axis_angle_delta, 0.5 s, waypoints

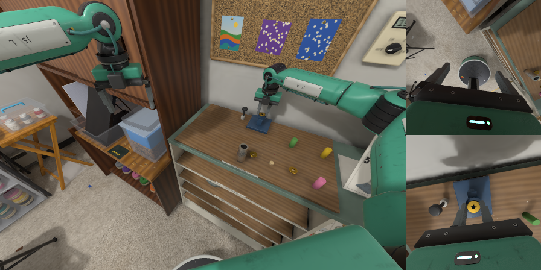R 701 -458 953, 8 -9 -99, -66 -75 1, 31. L 570 120 1139, 0 0 -100, 0 -100 0, 110. Base. Camera 137 -18 1380, 72 -15 -68, -20 -98 0

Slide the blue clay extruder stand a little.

right position: -0.1 0.0 0.0; gripper: 6.2
left position: 0.0 0.0 0.0; rotation: -1.00 -0.05 0.08 0.1
base: 0.0 0.0 0.0
